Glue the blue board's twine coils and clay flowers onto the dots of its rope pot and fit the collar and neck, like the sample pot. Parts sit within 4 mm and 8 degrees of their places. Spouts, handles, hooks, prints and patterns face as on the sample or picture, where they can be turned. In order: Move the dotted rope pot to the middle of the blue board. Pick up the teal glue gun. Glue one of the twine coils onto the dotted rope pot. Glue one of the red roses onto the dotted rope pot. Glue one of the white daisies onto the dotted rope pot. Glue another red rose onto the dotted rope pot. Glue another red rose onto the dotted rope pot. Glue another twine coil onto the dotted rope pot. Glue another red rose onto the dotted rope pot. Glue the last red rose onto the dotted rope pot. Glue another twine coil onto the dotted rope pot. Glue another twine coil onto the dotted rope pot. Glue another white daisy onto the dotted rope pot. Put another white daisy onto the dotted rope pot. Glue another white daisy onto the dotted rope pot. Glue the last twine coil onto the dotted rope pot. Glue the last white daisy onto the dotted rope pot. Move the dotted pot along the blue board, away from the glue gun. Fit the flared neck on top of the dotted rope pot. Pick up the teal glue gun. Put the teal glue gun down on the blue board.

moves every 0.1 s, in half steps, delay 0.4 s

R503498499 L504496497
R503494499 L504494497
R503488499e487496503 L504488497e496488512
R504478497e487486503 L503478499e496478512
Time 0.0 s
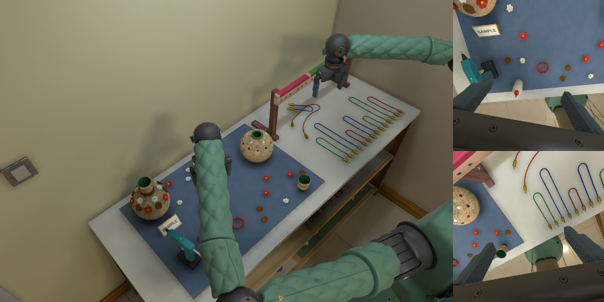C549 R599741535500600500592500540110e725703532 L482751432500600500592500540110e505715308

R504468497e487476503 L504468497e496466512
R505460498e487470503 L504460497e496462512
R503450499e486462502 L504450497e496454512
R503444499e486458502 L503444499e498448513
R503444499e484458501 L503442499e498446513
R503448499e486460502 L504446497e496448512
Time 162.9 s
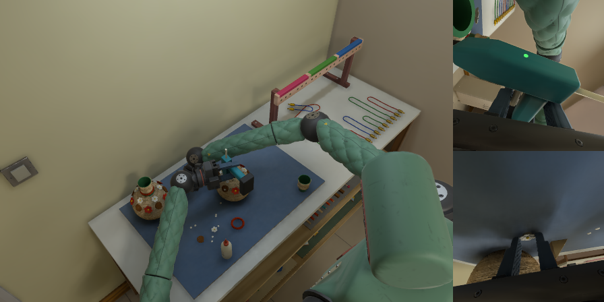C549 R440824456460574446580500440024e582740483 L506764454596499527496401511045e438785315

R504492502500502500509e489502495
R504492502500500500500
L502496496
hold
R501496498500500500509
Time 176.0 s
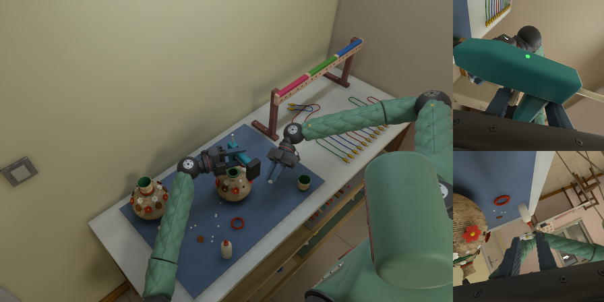C549 R538785456454543422578478442023e681719483 L512757466596499527496401512048e440782327

R561516571486472506509
R549516558489476504509e451522518 L499498497
R535516542492482503509e456514516
R518510522497490501509e468514511
R507504508500494500509e477516506
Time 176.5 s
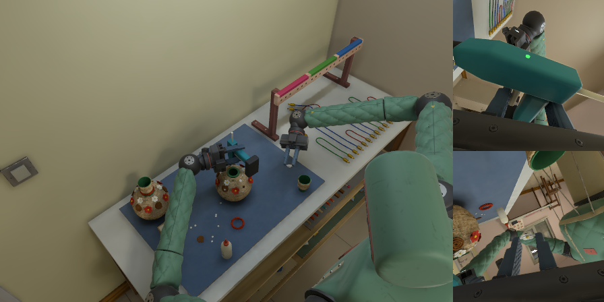C549 R559786476473528408592479467023e682720482 L511764475596499527496401512048e445783335

R501498498500498500509e482512504
R500498496500500500509e481508506
R499498497500500500509
R499498497501500498509 L501496498500500500494
R499496497501500498509
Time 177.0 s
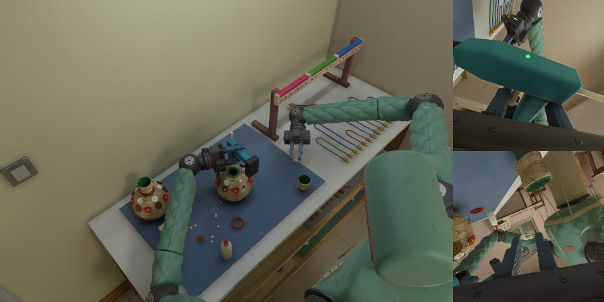C549 R565789485483522404596480479023e677723484 L512764475596499527496401512048e445783335

R500496496502500501509
R500496496502500501509
R500496496500500500509
R499496497500500500509
R499498497500500500509
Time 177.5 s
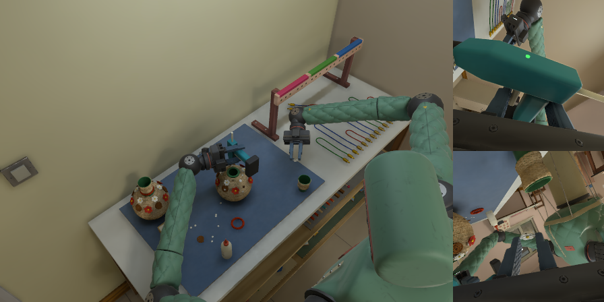C549 R565789485483522404595479479023e677723484 L512764475596500527496401512048e445783335

R499498497500500500509
R499496497500500500509
R494496490500500500509
R483496480500500500509 L500496496500500500503
R465494467500500500509
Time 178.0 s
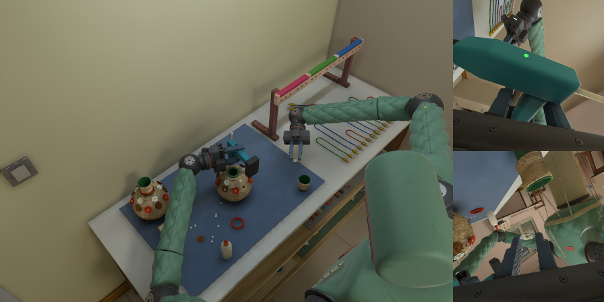C549 R565789485483522404596480479023e677723484 L512764475596500527496401512044e445783335

R450492457500500500509
R456492462500500500509
R480494481500500500509
R497496496502500501509
R501498498500500500509
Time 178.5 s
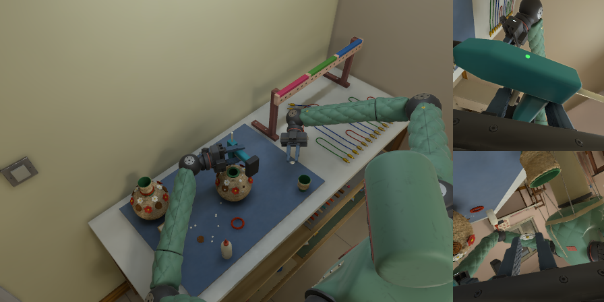C549 R561789482483522404596480479023e676724484 L512764475596500527496401512048e445783335

R502498496500500500509
R500498496500500500509
R499496497501500498509
R499496497501500498509
R501496498500500500509
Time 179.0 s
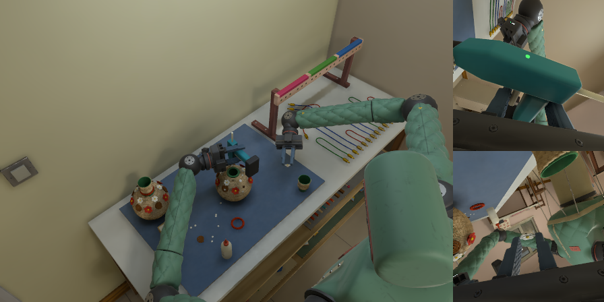C549 R556788477483522404596480479023e673725485 L512764475596500527496401512048e445783335

R502496496500500500509
R502496496500500500509
R499496497502500501509
R499498497502500501509 L499494497
R499498497500500500509 L497494496
R500496496500500500509
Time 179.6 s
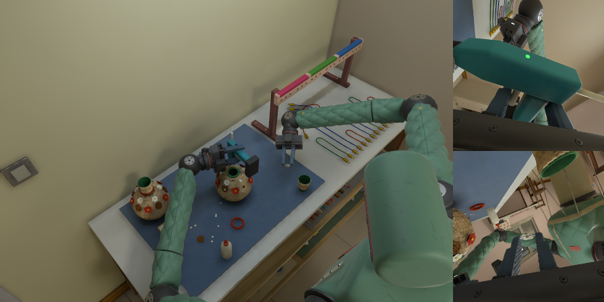C549 R556788477484522404596479479023e673725485 L512764475596500527496401512048e445783335

R500496496500500500509
R501496498500500500509 L500496496
R501498498500500500509
R488496492500500500509e479504507 L499492497
R456490476500500500509e457508514 L497482496
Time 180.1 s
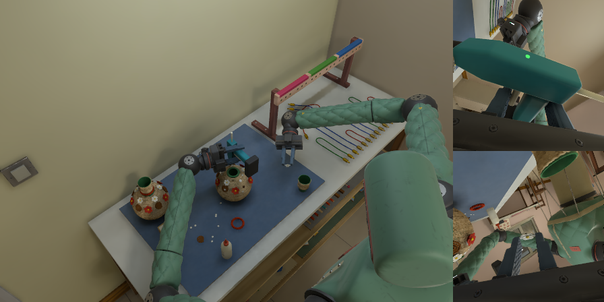C549 R556788477483522404596480479023e673725485 L511764475596500527496401512048e445783335

R424486464500500500509e437518518 L488470496
R405484466500500500509e420524520 L470466496
R403486478500500500509e414524520 L453468496
R403486496502502501509e407520520 L440480495
R404488512502502501509 L438490494
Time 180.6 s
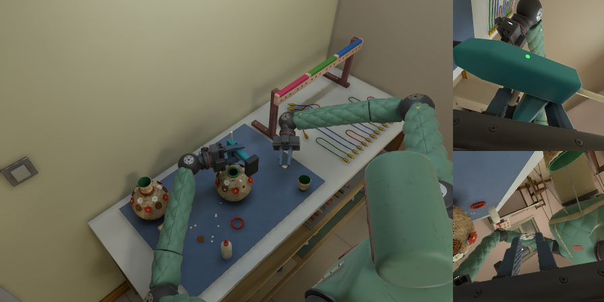C549 R553788476483522404596480479023e671725486 L511763475596500527496401512048e444783335

R410492528500500500509 L451498495
R411496543500500500509 L466498496
R418500553500500500509e386520508 L484498496
R425504556502502501509e390516505
R434506556502502501509e394516501
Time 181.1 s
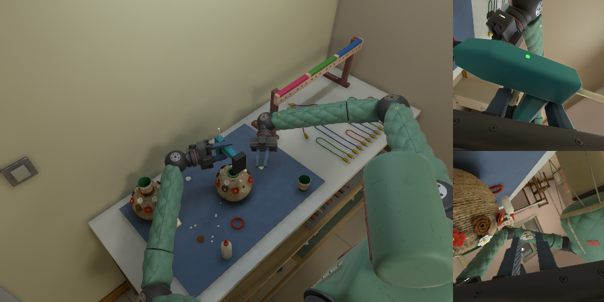C549 R526785473483522404596480479023e652729491 L498758474596500527496401512048e440779334

R444510548501500498509
R456510534501500498509
R467512517502500501509
R484506505502500501509
R496500498500500500509
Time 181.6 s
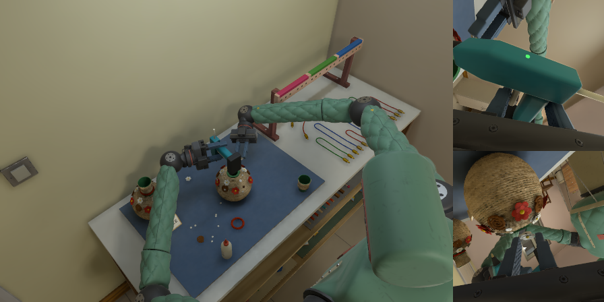C549 R506787488483522404596480479023e628732492 L495758474596500527496401512048e440778333

R499496497500500500509
R500496496500500500509
R499496497500500500509
R500496496500500500509
R500496496500500500509 L499496497
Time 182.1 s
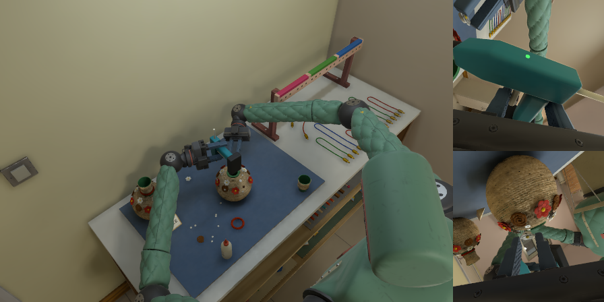C549 R500789492484522404596480479023e618734492 L495758474596500527496401512048e439778333

R502496496500500500509
R501496498500500500509
R501496498500500500509
R499496497502500501509
R500496496502500501509
R500496496500500500509
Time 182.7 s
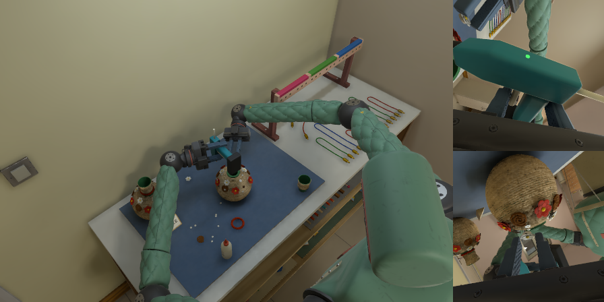C549 R500789492484522404596480479023e618734492 L495758474596500527496401512048e439778333

R497496487500500500509
R491492460500500500509
R488492440501500498509
R491498451501500498509e486508497
R496506473500500500509e479508496
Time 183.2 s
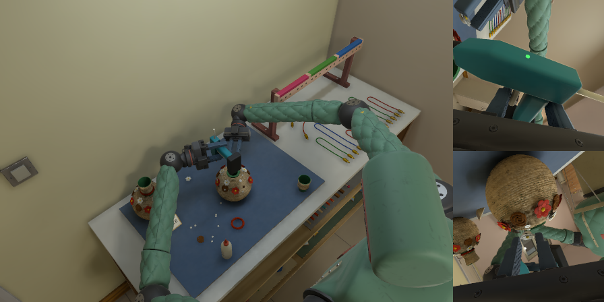C549 R500789492484522404596480479023e618734492 L495758474596500527496401512048e439778333

R499508488500500500509
R501506494500500500509
R502500496500500500509
R502498496500500500510
R502496496500500500507
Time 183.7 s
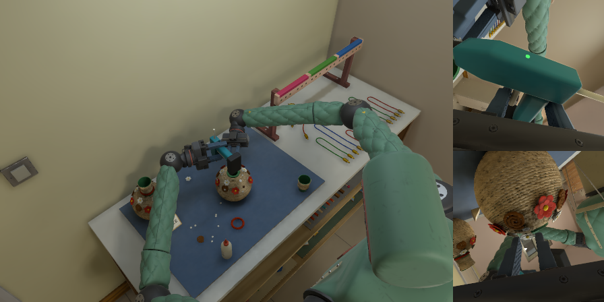C549 R498789483484523404596480479023e620735492 L495758474596500527496401512048e439778333

hold
hold
hold
R500494500
R499488502
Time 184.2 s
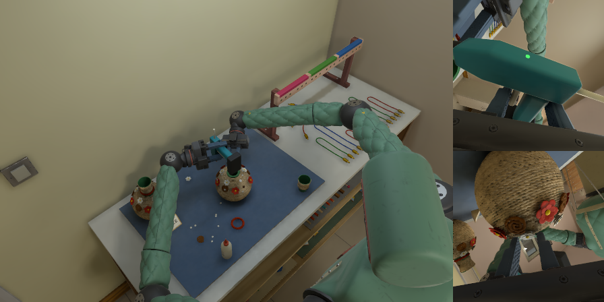C549 R498790482484522404596480479032e620735492 L495758474596500527496401512048e439778333

R499482506
R499478506502500501500 L499490497
R499476502504496502500 L496478500
R501474489507492504500 L489462504e495478522
R499474470514486507500 L483440507e490468529
R499476453519480512500 L475420510e489460535
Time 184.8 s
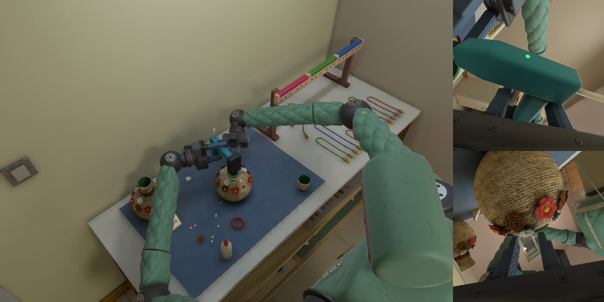C549 R498789483484522404596480479030e620734492 L495758474596500527496401512048e439778333

R496484433522476513500 L472408511e487454538
R492492422524472514514 L470400514e487448540
R490500417525472513500 L470396516e488446541
R484504420525472513500 L470396516e491444545
R481508421524472514500 L470396516e491442545
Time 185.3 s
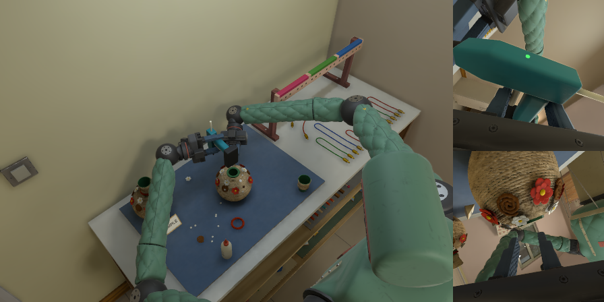C549 R498784479491530405598486486030e620730493 L491748476596500527496401512048e437772336

R480512420526470515500 L470398514501500498500e494442544
R478514424524472514500 L471406512
R473516424524472514500 L474414512
R470522427524472514500 L480434508
R468524430526472515500e423492488 L488454505
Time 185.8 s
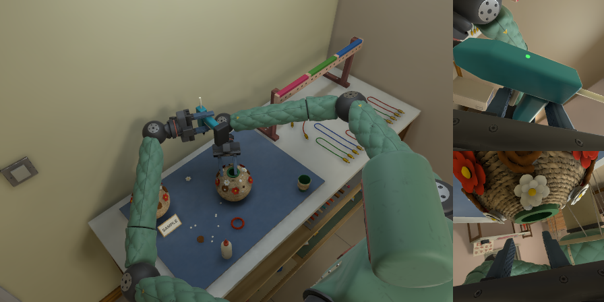C549 R495784459509550414600499510044e613726494 L484722481596500527496401512048e432758344

R467526432527474513500 L496476500
R464526433527474513500
R463530435524472514500
R459532439524472514500
R460536442526472515500
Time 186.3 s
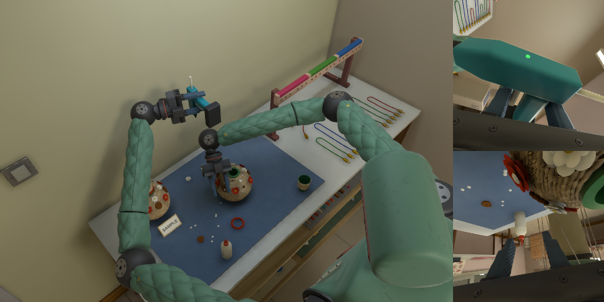C549 R488790441521569431593507535044e600723492 L478704484596499527496401512048e430748350

R461540444526472515500e419502470
R460544446526472515500e416500467
R461546453524474514500
R463546461522474513500
R471546470521478513500
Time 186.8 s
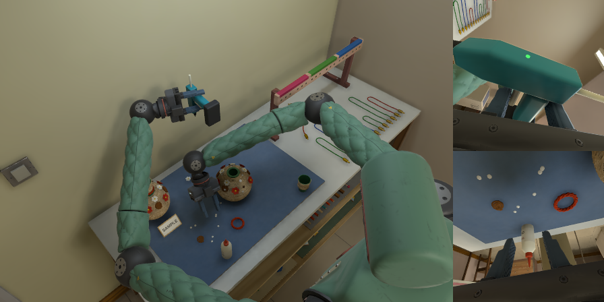C549 R479798426526584451582508556044e581722488 L477703484596499527496401512048e430747350

R481538479515482510500
R492526489510488507500
R497512496507494504500
hold
hold
